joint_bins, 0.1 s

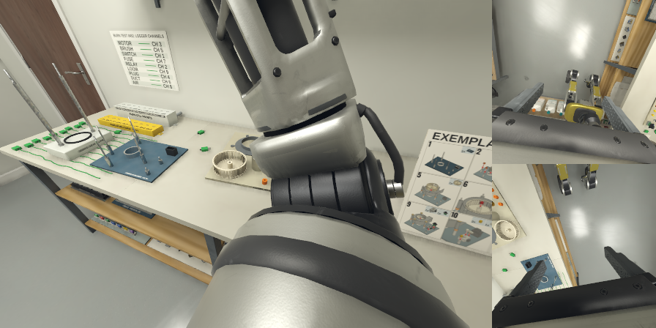R joints 149 10 -133 56 -30 106 -148, 448 -124 487, 0 0 -100, 0 100 0, 110. L joints 156 40 -110 103 -37 104 -119, 298 164 443, 0 0 -100, 0 -100 0, 110. Torso joints 396. Base. Head -66 38. Camera 74 -79 482, 32 -72 -61, -91 -41 0

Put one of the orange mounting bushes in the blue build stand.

128 128 128 128 128 128 128 255 128 128 128 128 128 128 128 255 128 116 128 128 128 128
